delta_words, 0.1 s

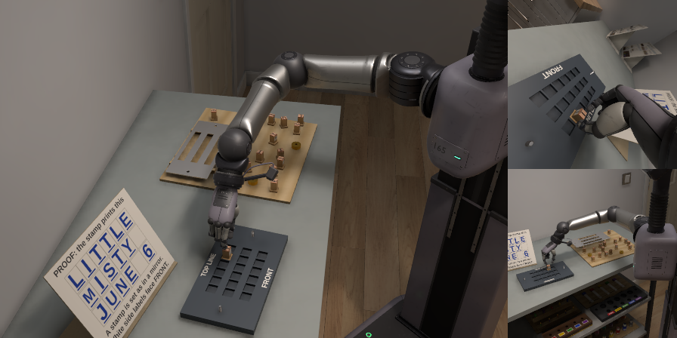R -56 876 904, 0 100 -2, -29 -2 -96, 11, tips 13 23 104, 13 56 105, 5 37 59, -8 34 54. Base. Camera 935, 0 61 80, 100 0 0

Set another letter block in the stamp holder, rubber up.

R right 7 up 14 away 59 ccw 1t500500500i500499500m500500502r500500501
